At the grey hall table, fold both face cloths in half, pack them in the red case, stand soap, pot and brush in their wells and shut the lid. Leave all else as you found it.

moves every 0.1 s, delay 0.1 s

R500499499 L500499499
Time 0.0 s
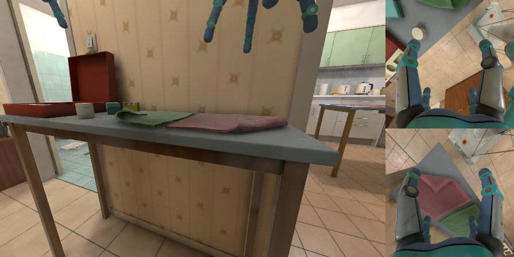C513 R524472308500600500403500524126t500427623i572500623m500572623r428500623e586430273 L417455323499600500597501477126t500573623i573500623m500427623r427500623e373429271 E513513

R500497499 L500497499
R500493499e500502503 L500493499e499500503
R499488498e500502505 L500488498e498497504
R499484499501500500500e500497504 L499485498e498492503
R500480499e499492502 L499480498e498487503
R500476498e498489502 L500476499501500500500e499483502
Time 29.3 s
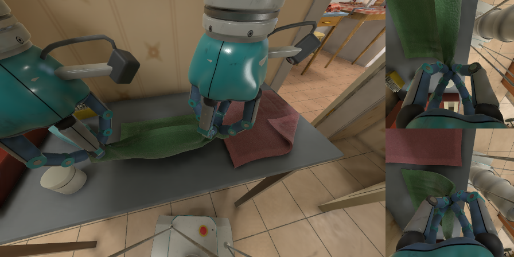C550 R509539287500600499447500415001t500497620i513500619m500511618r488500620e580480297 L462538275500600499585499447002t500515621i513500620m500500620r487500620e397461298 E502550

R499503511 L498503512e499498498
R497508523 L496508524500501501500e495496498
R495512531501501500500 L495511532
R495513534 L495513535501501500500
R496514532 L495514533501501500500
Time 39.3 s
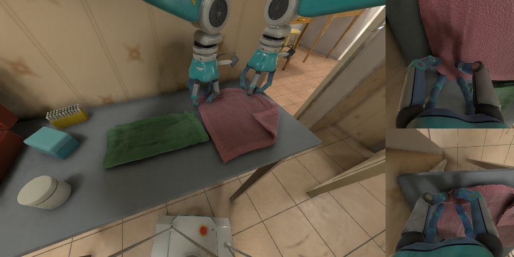C550 R553563352500600500451500413026t500487624i520500624m500527624r477500624e588487293 L507564338500600500587500451029t500522624i530500623m500480624r470500623e453483298 E502550

Rt500506499i493500499 Lt500482491i476500490m500524486r524500490
Rt500507499i498500499 Lt500475485i465500481m500533476r534500481
Rt500507499 Lt500479487i470500482m500527479r530500482
Li478500487m500522484r521500487
Rt500506499
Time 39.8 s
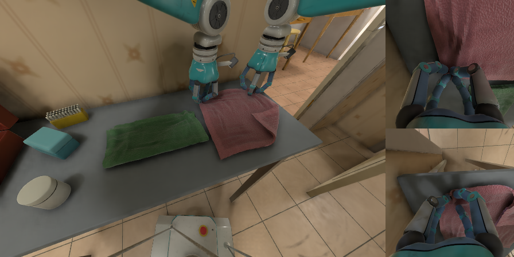C550 R553563352500600500451500413019t500494624i519500624m500526623r477500624e588487293 L507564338500600500587500451000t500509618i514500617m500495616r487500617e453483298 E502550

Rt500504499i497500499r503500499 Lt500484490m500523483r521500487
Rt500512493i483500492m500483494r517500493 Li478500486m500523482r521500486
Rt500520484i470500481m500470484r530500482 Lt500483489i478500485r522500485
Rt500524479i465500473m500464476r535500475 Li477500485m500524481
Rt500521482i467500475m500472481r529500479 Lt500482488i477500484
Lm500525480r523500484
R501499499
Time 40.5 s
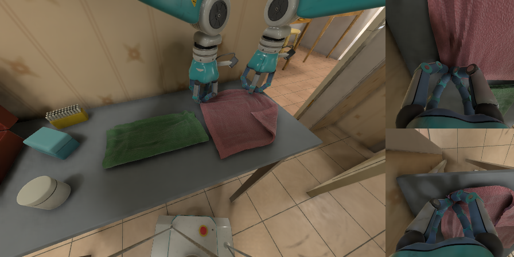C550 R553564352500600500451500413002t500501621i513500621m500516620r487500620e588488293 L507564338500600500587500451000t500509619i513500618m500495618r488500618e453483298 E502550

R500497499 L500496499t500482487i476500484
R500493499 L500492499
R500486499 L501486500t500481487m500526479
R500480499 L501481499i476500483
R500479499 L501479499
R500481499 L500481499r524500483
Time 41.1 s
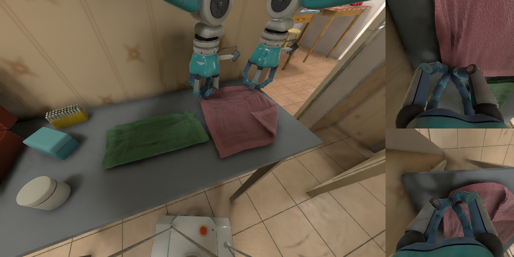C550 R553559352500600500451500413002t500501621i513500621m500516620r487500620e590485293 L507559338500600500587500451000t500509620i513500619m500495619r488500619e452480299 E502550

R500487499 L500488499
hold
hold
Lm500527478
hold
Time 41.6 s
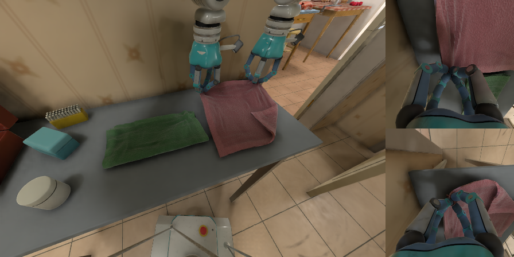C550 R553554352500600500451500413002t500501621i513500621m500516620r487500620e592483293 L507555338500600500587500451000t500509620i513500619m500495619r488500619e450477300 E502550

L500498499t500480486
R500491500 L500491500501500500500i475500482
R499478503502499501500 L500477501502499501500
R499464505503497501500 L500463502503498501500
R499453507504497501500 L501452502503497501500m500527477
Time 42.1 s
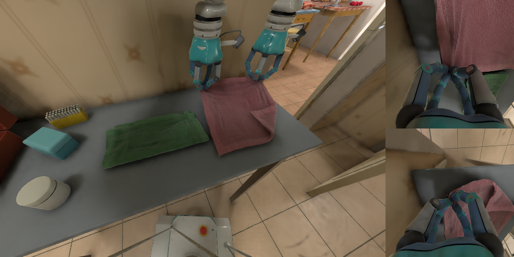C550 R553550352500600501452501412002t500501621i513500621m500516620r487500620e593481293 L507550339499600501588501452000t500508620i513500619m500495619r488500619e449474301 E502550

R499446507504497501500 L501446502503497501500
R499444506503498501500e506469502 L500444502503497501500
R499444505502498501500 L500443502503498501500r524500482
R499444503502499501500 L499444502
R500458499 L500458499
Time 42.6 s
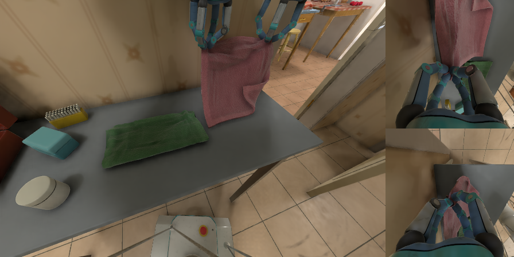C550 R552523356498600507456505410002t500501621i513500621m500516620r487500620e596466294 L507522341498600507590505456000t500508620i513500619m500495619r488500619e446456303 E502550

R502482494 L502482494
R504505488 L504505488
R506520482 L506520482
R508524476499500500500 L508524476499500500500
R510521472498500499500 L509521472
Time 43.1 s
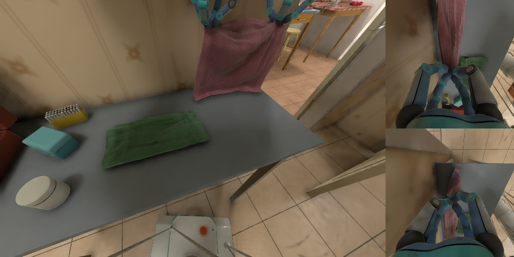C550 R553516352497600508456506410002t500501621i513500621m500516620r487500620e601463292 L509516336497600508590506456000t500508620i513500619m500495619r488500619e445452302 E502550

R511515468497500499500 L510515469498500499500
R512508464497500499500 L512509464497500499500
R513502462497500499500e524496484 L513503461497500499500
R513498461497500499500 L514499460497500499500
R513501461497500499500 L513502461497500499500
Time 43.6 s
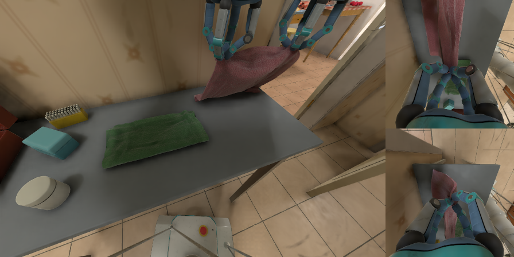C550 R559525335499600503456503410002t500501621i513500621m500516620r487500620e614466285 L515524319499600503590503456000t500508620i513500619m500495619r488500619e446455302 E502550

R513510462 L512510463
R512518466 L511518466499500500500
R510524470499500500500 L510524469
R508525475 L508525475
R507522480 L507522480
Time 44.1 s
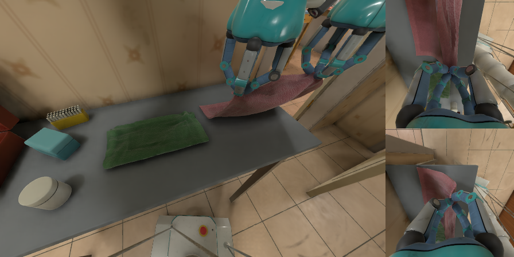C550 R566532316500600501456500410002t500501621i513500621m500516620r487500620e625468275 L521532300499600500590501456000t500508620i513500619m500495619r488500619e452459301 E502550

R504514486 L505514486
R502505493 L502505493
hold
L499499500
hold
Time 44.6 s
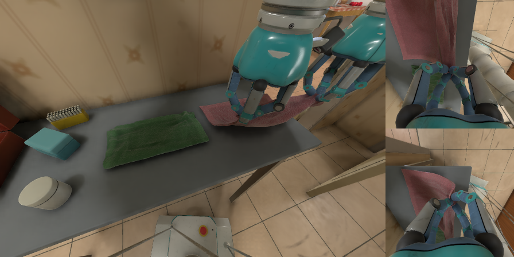C550 R568539310500600500456500410002t500501621i513500621m500516620r487500620e628471272 L523539294500600500590500456000t500508620i513500619m500495619r488500619e455463300 E502550

hold
hold
R497503509 L497502510
R494507519500501500500 L494506521500501500500
R492509526 L491509528
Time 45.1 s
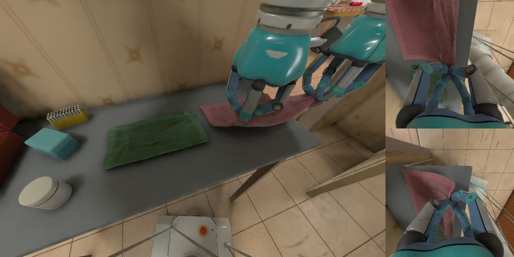C550 R567540312500600500456500410002t500501621i513500621m500516620r487500620e627472273 L523540296500600500590500456000t500508620i513500619m500495619r488500619e454463301 E502550

R492510528500502500500 L490510531500501499500
R492511528 L491512531500502499500
R492513526501502500500 L491513529
R493514523 L492513525501501500500
R494514519500501500500 L493514521501501500500
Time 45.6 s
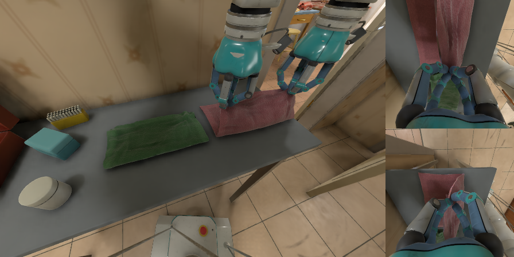C550 R563546326500600500453500412002t500501621i513500621m500516620r487500620e617477281 L518546312500600499588499453000t500508620i513500619m500495619r488500619e451469301 E502550

R495514516500501500500 L495514517
R496515514 L495515515500501500500
R496516513 L496516515500502500500
R496516512500501500500 L496517514
R496515511 L496515513
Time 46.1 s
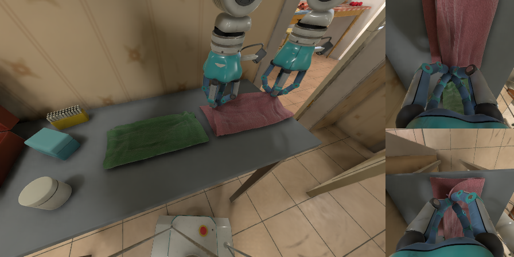C550 R561555336500600500452500412002t500501621i513500621m500516620r487500620e609483285 L515555322500600500587500451000t500508620i513500619m500495619r488500619e451475300 E502550

R497512510501501500500i469500476 L496512510m500527478r524500483
R498506505t500512490i476500484m500479488r521500487 L498505506t500488491i482500489m500518486r517500489
R500500501t500494499i493500496m500493498r506500497 Lt500503499i498500499m500498499r502500499
Rt500483502i505500501m500503503r495500502 Lt500514503i509500504m500483504r490500504
Rt500479503i507500502m500505504r493500503 Lt500515503i511500504m500480504r488500504
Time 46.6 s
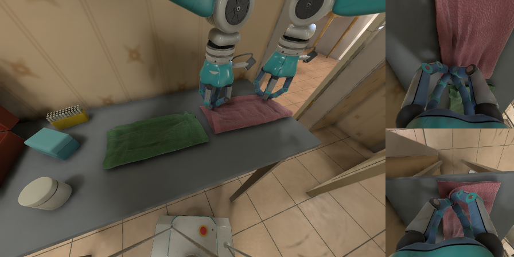C550 R559561340500600500451500413002t500500620i514500622m500515620r486500620e604486287 L514561327500600500587500451002t500510620i513500619m500494619r487500619e453479299 E502550

Rt500478504i507500502m500507504r493500503 Lt500512503i511500504m500482504r488500504
R499498499t500490501i504500501m500504501r496500501 Li506500501m500492501r494500501
R500496499t500496500i504500500m500504500r496500500 L500496498t500503500i504500500m500496500r496500500
R501487496t500491500i511500500m500511500r489500500e506491501 L501488495t500508500i508500500m500493500r493500500
R503478490 L502479490501501500500i507500500m500493500
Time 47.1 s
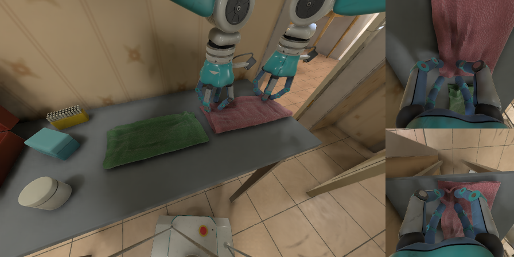C550 R559561340500600500451500413030t500477623i521500623m500521623r479500623e604486287 L514560327500600500587500451036t500524623i524500623m500475623r475500623e453479299 E502550

R507478477501500501500i508500500m500508500 L504479477502501501500t500505500
R511483464503500501500 L507484464503500501500
R513494460503500501500 L508494459503500501500
R511503465502500501500 L507503463502501501500
R507511477 L505511476501500501500
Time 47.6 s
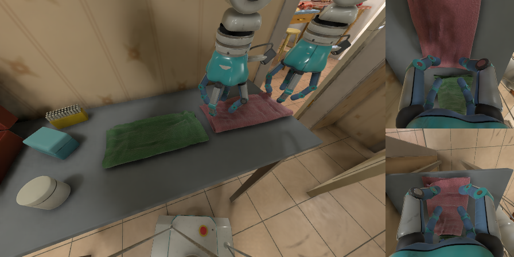C550 R564552327499600504451503413050t500468623i531500623m500531623r469500623e617479280 L516552314499600504587503450050t500532623i532500623m500468623r469500623e450471301 E502550

R503514488 L502514488501500501500
R501510495500500500500 L501510495
hold
hold
hold
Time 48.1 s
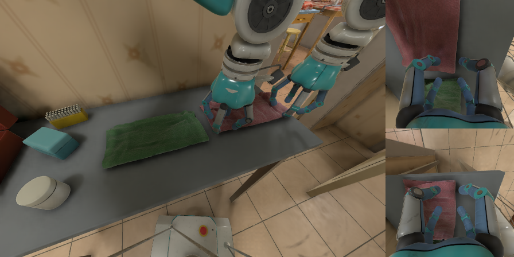C550 R566557320498600505451503413050t500468623i531500623m500532623r469500623e621482276 L518557306498600505586504450050t500532623i532500623m500468623r469500623e453473300 E502550

R500503499 L502502500
R501509498 L507508500
R502513497 L509513500
R502512498 L507512500
R501509499 L503508500
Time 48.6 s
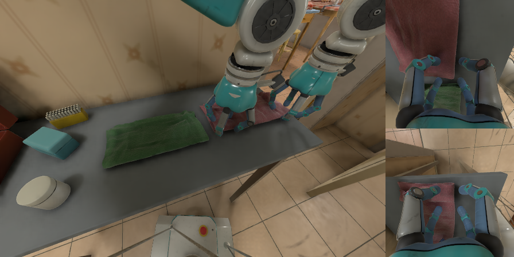C550 R566561320498600504451503413050t500468623i531500623m500532623r469500623e621484276 L520560307498600505586504450050t500532623i532500623m500468623r469500623e456476298 E502550

R500505499 L501505499
R500503499 L501503499
Rr499500500
hold
L500501499
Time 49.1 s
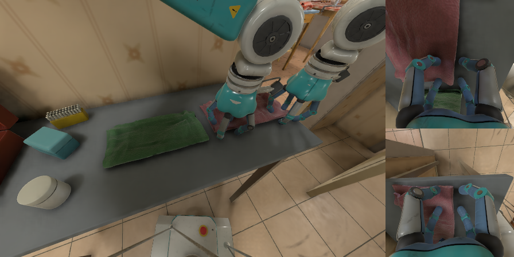C550 R566563320498600505451504413050t500468623i531500623m500532623r469500623e621485276 L521563307498600506587505450051t500532623i531500623m500468623r469500623e458478298 E502550

hold
Rr498500501
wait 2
Rt500505500i495500500m500495500r504500500 Lt500494500i495500500m500505500r506500500
hold
Ri494500500m500495500r504500500 Lt500494500r506500500
Rt500500499i494500500m500495500r505500500 Lt500494500i495500500m500505500r506500500
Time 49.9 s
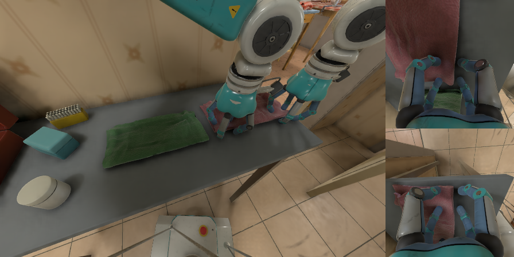C550 R566563320498600505451504413047t500469623i530500623m500530623r469500623e621485276 L521563307498600506587505450047t500529623i531500623m500469623r471500624e458478298 E502550

Ri494500500m500495500 L500502499t500495500i494500500m500505500r506500500
Ri494500500m500495500r505500500 Lt500494500m500506500r506500500
Ri494500500m500495500r506500500 Lt500494500i498500500m500506500r506500500
Rt500499501i494500500m500494500r501500500 L500502498t500494499m500507499r506500499
Ri494500500m500494500 Lt500494499m500502499r506500499
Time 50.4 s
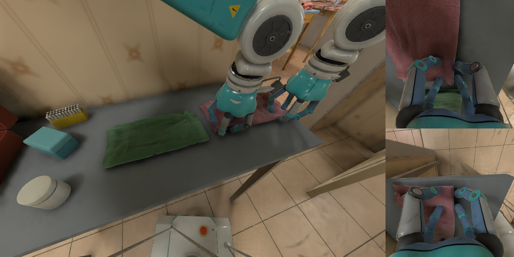C550 R566563320498600505451504413039t500469623i520500624m500522623r471500624e621485276 L521563307498600506586505450035t500519623i530500624m500471624r480500624e458478298 E502550

Ri494500500m500494500 Lt500495500r506500500
Rt500499500i494500499m500494499 Lt500496500r505500500
Ri494500499m500494499 Lt500496500r505500500
Ri494500500m500494500 Lt500495500m500501500r506500500
Ri495500500 Lr506500500
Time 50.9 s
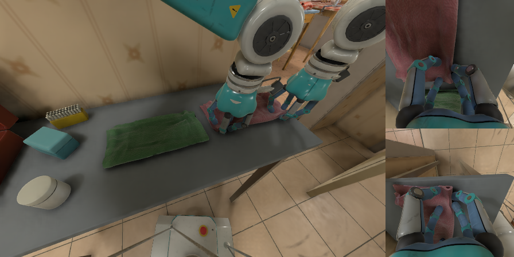C550 R566563320498600505450504413031t500469623i512500623m500514623r471500623e621485275 L521563307498600506586505450028t500512623i530500624m500470623r488500623e458478298 E502550

Ri495500500m500495500 Lt500495500r506500500
Ri494500500m500494500 Lt500495500r506500500
Ri493500501m500494500 Lt500494500r508500502
Ri492500501m500492500 Lt500493499r509500500
Ri492500500m500491501 Lt500492498
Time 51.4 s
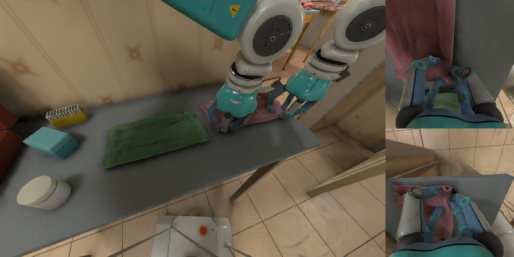C550 R566563320498600505450504413026t500469623i506500625m500509625r471500623e621485276 L521563307498600506587505450024t500507625i530500624m500470623r493500626e458478298 E502550

Rm500490498r502500499 Lt500490494i489500497m500510497r515500493
Rt500511497i480500488m500480486r517500494 Lt500479487i474500489m500525490r531500481
Rt500521492i466500473m500468471r530500485 Lt500471478i463500479m500536480r542500466
Rt500527487i457500461m500458460r535500478 Lt500469475i468500479m500531480r543500461
Rt500519490i465500466m500453463r530500481 Li476500484m500524484r541500462
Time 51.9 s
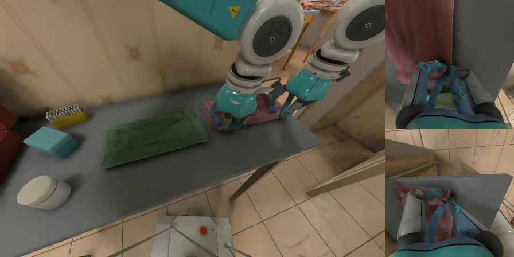C550 R566563320498600505451503413016t500478620i495500623m500507626r480500620e621485276 L521563307498600506586504450009t500507625i514500619m500484619r500500625e458478298 E502550

R501501500t500513493r530500482 Lm500524484
Rm500452462 Lt500469476
R501501499m500452459r531500482 L500499500
R500499499m500452458 L500496500
R500493499 L501491500
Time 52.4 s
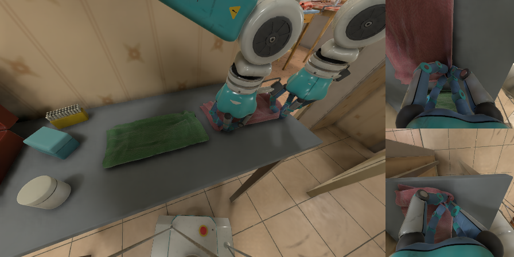C550 R566563320498600505451503413008t500485618i494500623m500507628r480500620e621485276 L521563307498600505586504450008t500506625i514500618m500485619r500500625e458478298 E502550

R499484499 L501484500
R499479499 L500479499
R499479499 L500479499
R500484499 L500484499
L500491499
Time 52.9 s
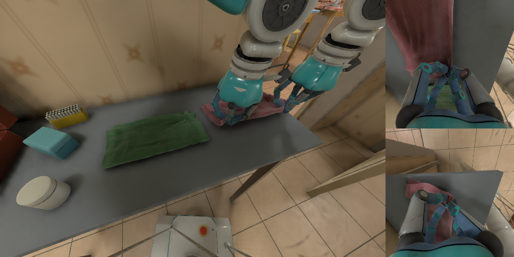C550 R566556320498600505451503413008t500485618i494500623m500507628r480500620e622481276 L522556307498600505586504450008t500506625i514500618m500485619r500500625e457473299 E502550

R500497499
R500498500
hold
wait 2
L500500499
hold
